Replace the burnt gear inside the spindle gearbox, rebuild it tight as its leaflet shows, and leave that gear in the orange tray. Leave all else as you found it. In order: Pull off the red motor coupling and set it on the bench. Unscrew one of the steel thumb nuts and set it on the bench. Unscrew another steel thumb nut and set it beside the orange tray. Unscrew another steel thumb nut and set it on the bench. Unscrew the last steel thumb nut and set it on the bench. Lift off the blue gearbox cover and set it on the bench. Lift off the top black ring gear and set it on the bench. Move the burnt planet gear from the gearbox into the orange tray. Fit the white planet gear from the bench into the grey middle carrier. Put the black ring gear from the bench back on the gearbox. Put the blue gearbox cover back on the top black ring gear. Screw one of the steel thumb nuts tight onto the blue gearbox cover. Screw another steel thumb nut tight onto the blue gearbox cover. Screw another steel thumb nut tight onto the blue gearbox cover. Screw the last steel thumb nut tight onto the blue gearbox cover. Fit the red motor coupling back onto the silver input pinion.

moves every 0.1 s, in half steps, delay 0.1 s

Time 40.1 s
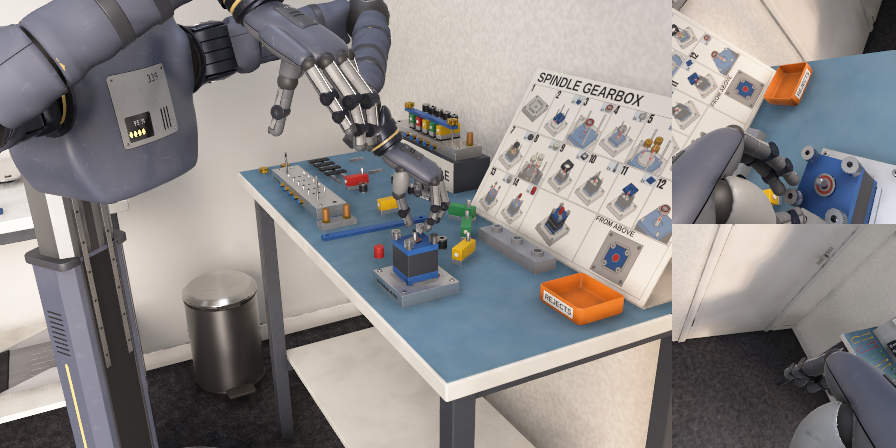C523 R494553430500600500587500451096t515488623i521606624m504606625r487607622l472604602e410540405 L530621528499600501408499540018t515469625i524436626m506437625r490459561l478460555e512544614

L500498500498580501500r500500502
L502498499497564499500r500500502l501500501e487482517
L503500501497554499500l501500501
L503498501498552501500r500500501
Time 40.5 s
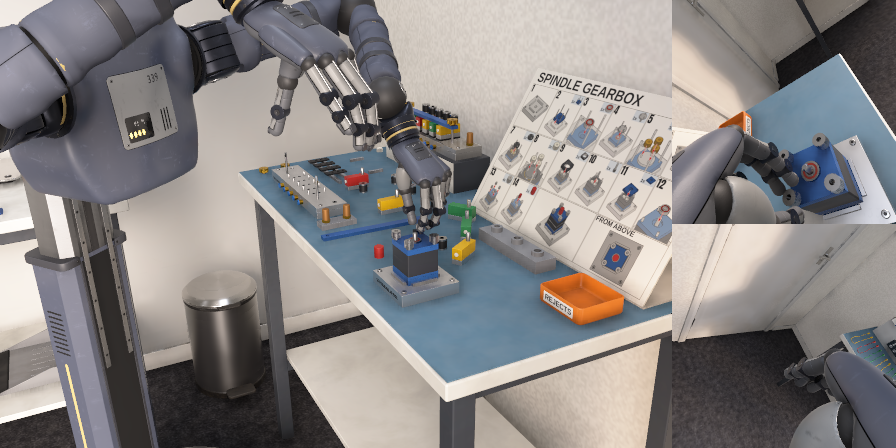C523 R494553430500600500587500451096t515488623i521606624m504606625r487607622l472604602e410540405 L530621528500600501448499585017t515469625i523437626m506437625r490460565l478460558e508541622

L503498501498552501500l500501501e502508499
L502500499500554500500e503532505
L501502502500554500500
L501500502500554500500l501500501
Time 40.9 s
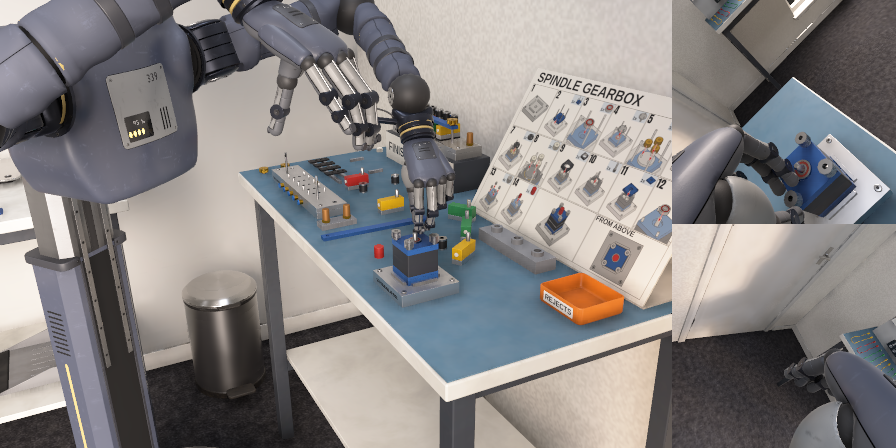C523 R494553430500600500587500451096t515488623i521606624m504606625r487607622l472604602e410540405 L530620528500600501485499599017t515469625i523437626m506437625r490460566l478461559e508543622

L502498499500562500500
L499500498498576501500
L499500498498588501500
L499500498500598500500e534516427
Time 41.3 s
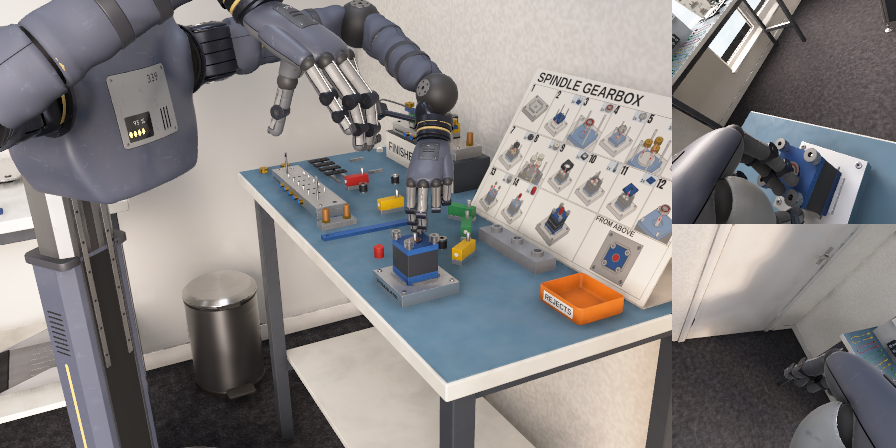C523 R494553430500600500587500451096t515488623i521606624m504606625r487607622l472604602e410540405 L531620528500600501533499594017t515469625i523437626m506437625r490460566l479461560e511549618

L502500499500606500500
L502500499500608500500e531508406
L499502498500608500500
L499502498500608500500e518500404
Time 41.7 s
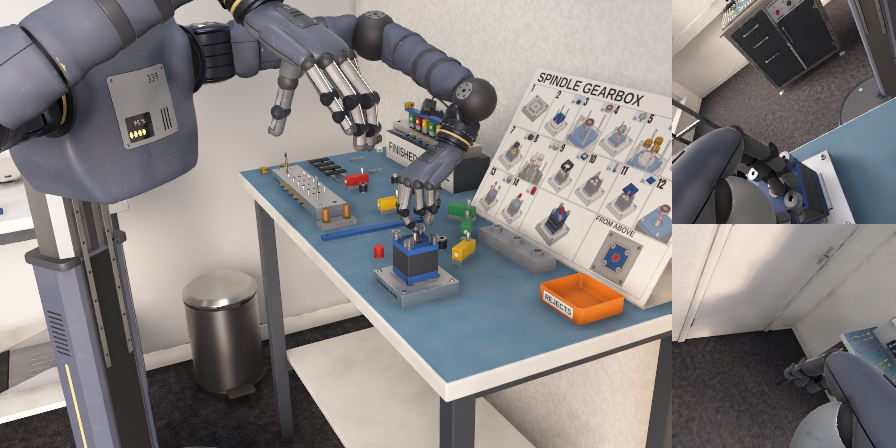C523 R494553430500600500587500451096t515488623i521606624m504606625r487607622l472604602e410540405 L531620528500600500590500544017t515469625i523437626m506437625r490460566l479461560e517552601

L500502500502608499500
L501502502502610496500e506490420
L500504500501604497500
L502502499502578499500
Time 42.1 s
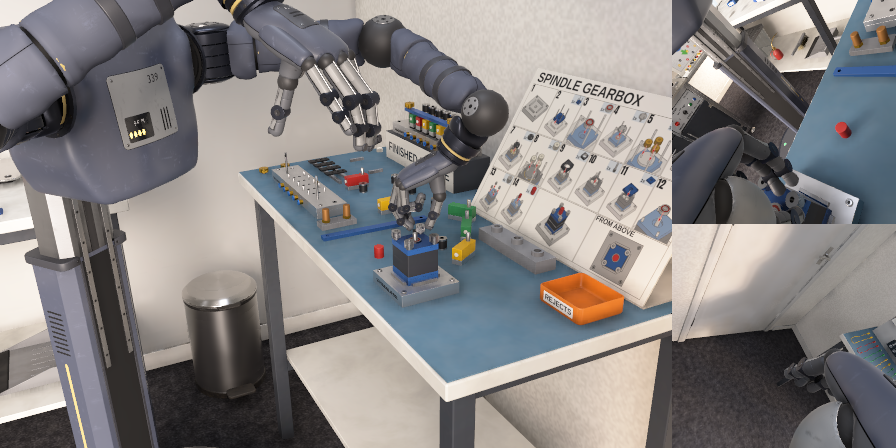C523 R494553430500600500587500451096t515488623i521606624m504606625r487607622l472604602e410540405 L530621528499600499593501463017t515469625i523437626m506437625r490460566l479461560e520552582

L503504501503550498500
L502504503501524497500
hold
hold
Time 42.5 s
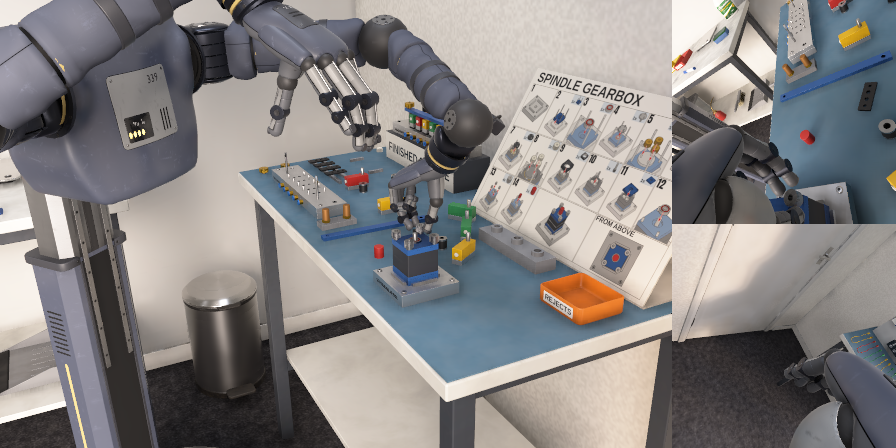C523 R494553430500600500587500451096t515488623i521606624m504606625r487607622l472604602e410540405 L530622527499600500570500429017t515469625i523437626m506437625r490460566l479461560e520551576

L500498500502500499500
hold
L499500498t500494499i500506499m500504500
L500500500500498500500i500507499m500505500
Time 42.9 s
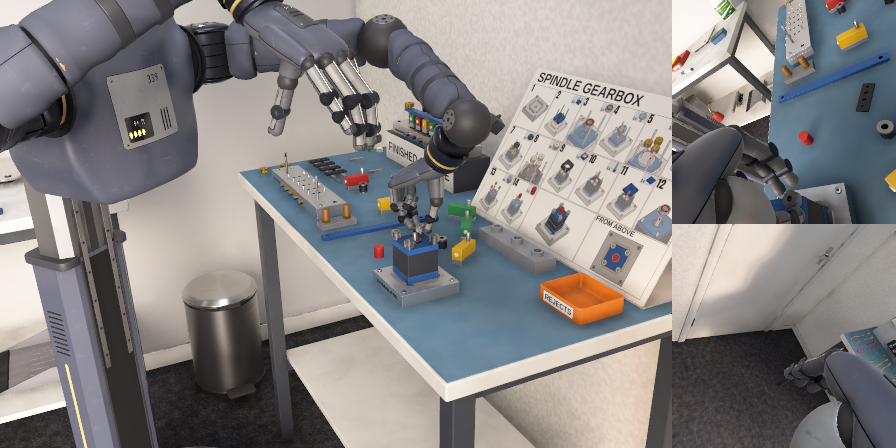C523 R494553430500600500587500451096t515488623i521606624m504606625r487607622l472604602e410540405 L531621528500600500570500428017t515469625i523437626m506437625r490460566l479461560e520551576

L500500500500494500500t500494500i500506500m500505500
L500500500500486500500t500501500i501500500m500505500e499496503
L498500501500472500500i500499500m500505500
L499500503500438500500t501496499i499503499m500501499
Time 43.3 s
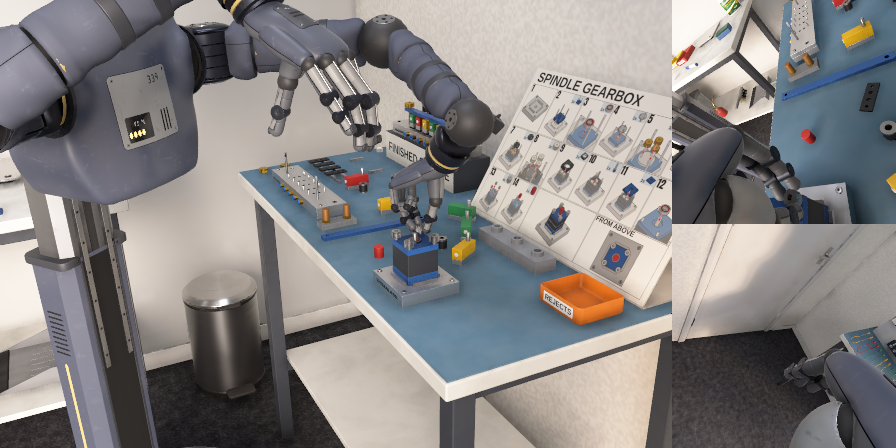C523 R494553430500600500587500451096t515488623i521606624m504606625r487607622l472604602e410540405 L531621527500600500574500432009t514466625i524442626m506443626r490460566l479461560e520551576

L501500502500406500500t501490498i499505499m500501499r500500499l500500499e501510553
L502500503500394500500t502486496i499507498m500502498r500500497l500500497
L502500503500392500500t503485496i499507498m500505498e493502583
L499500503500390500500r500500497l501500497
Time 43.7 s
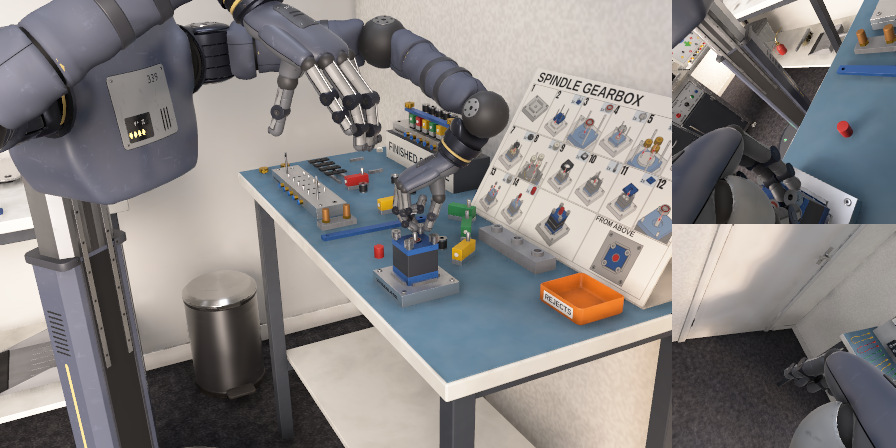C523 R494553430500600500587500451096t515488623i521606624m504606625r487607622l472604602e410540405 L531621527500600501599500487007t513465624i524442626m506443625r490460565l479461558e520553586

L498500504499390498500t505488497m500505498r500500497e480496600
L498500504499390498500t506488496l501499498
Re500502500 L498500504498390501500r500500497l500500498e466486596
L498500504498394501500
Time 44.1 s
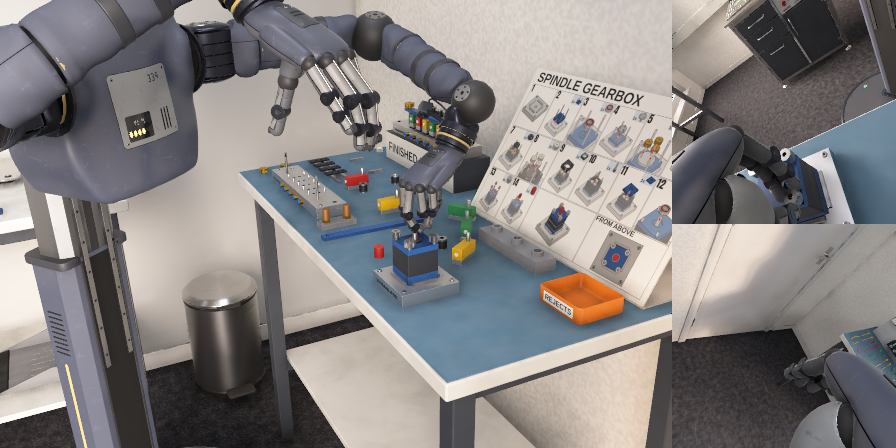C523 R494553430500600500587500451096t515488623i521606624m504606625r487607622l472604602e410539405 L531622528500600501576499565006t512464624i524443626m506445625r490460561l479460555e516552606

L497500502499400498500i498508497r500499497l500500498e467472566
L496500500499416498500
L496500500499434498500
L496500500500442500500t506488496r500499498l500499499
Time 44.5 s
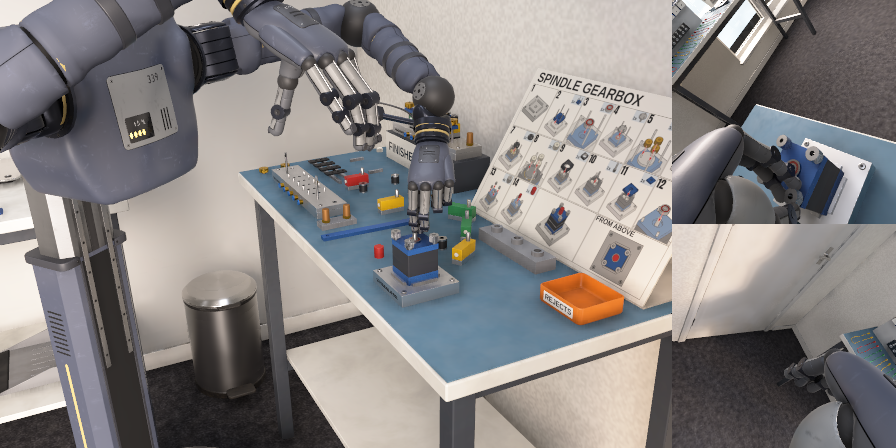C523 R494553430500600500587500451096t515488623i521606624m504606625r487607622l472604602e410540405 L531622528500600501512499599006t513464624i524442626m506445625r490459558l479460553e509547620

L496500500500444500500
L493500500500444500500e492506514
L493500500500444500500m500503498r499499499l500499499e493530516
L495500499500442500500
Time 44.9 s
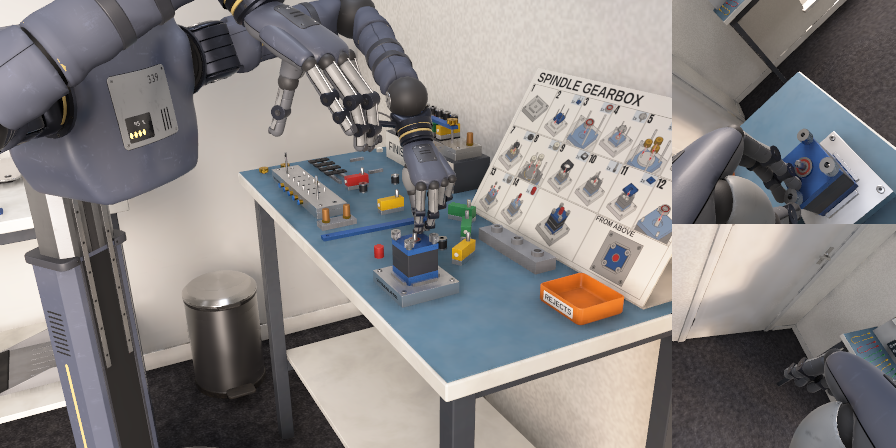C523 R494553430500600500587500451096t515488623i521606624m504606625r487607622l472604602e410540405 L531621528499600501469499595006t513465624i524442626m506445625r490458556l478459552e507544624

L496500498502440499500
L496500498502430499500
L495500496501418497500
L495500496501408497500
